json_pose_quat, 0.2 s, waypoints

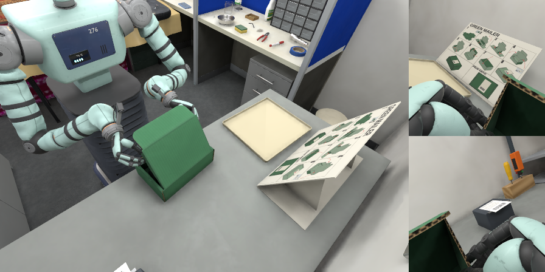R 516 -92 950, 78 51 -37, 55 -83 1, 4, tips 13 29 105, 18 48 107, 4 45 106. L 512 108 950, 79 -49 -37, -53 -85 -1, 4, tips 14 -31 105, 17 -49 107, 3 -46 104. Base. Camera 900 -232 1484, -45 48 -75, 71 71 3
{"right": {"position": [0.516, -0.092, 0.950], "rotation": [0.159, -0.791, -0.239, -0.540], "gripper": 0.004, "thumb": [0.013, 0.029, 0.105], "index": [0.018, 0.048, 0.107], "middle": [0.004, 0.045, 0.106]}, "left": {"position": [0.512, 0.108, 0.950], "rotation": [0.151, 0.795, -0.231, 0.540], "gripper": 0.004, "thumb": [0.014, -0.031, 0.105], "index": [0.017, -0.049, 0.107], "middle": [0.003, -0.046, 0.104]}, "base": [0.000, 0.000, 0.000]}

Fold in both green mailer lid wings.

{"right": {"position": [0.508, -0.092, 0.923], "rotation": [0.168, -0.790, -0.249, -0.534], "gripper": 0.000, "thumb": [0.013, 0.045, 0.100], "index": [0.017, 0.034, 0.102], "middle": [0.004, 0.038, 0.103]}, "left": {"position": [0.503, 0.110, 0.924], "rotation": [0.161, 0.794, -0.239, 0.535], "gripper": 0.000, "thumb": [0.016, -0.047, 0.099], "index": [0.017, -0.033, 0.101], "middle": [0.004, -0.042, 0.103]}}
